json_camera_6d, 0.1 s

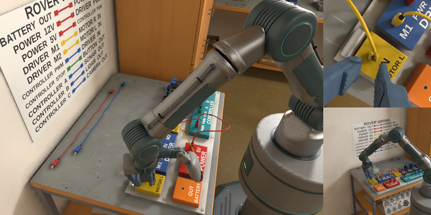R -40 226 750, 3 61 79, 100 -6 1, 24. Base. Camera 726, 5 -76 -65
{"arm": {"position": [-0.040, 0.226, 0.750], "rotation": [-0.054, -0.789, 0.612, 0.998, -0.059, 0.012], "gripper": 0.024}, "base": [0.000, 0.000, 0.000]}

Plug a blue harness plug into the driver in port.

{"arm": {"position": [-0.037, 0.205, 0.712], "rotation": [-0.061, -0.750, 0.658, 0.998, -0.044, 0.042], "gripper": 0.026}, "base": [0.000, 0.000, 0.000]}
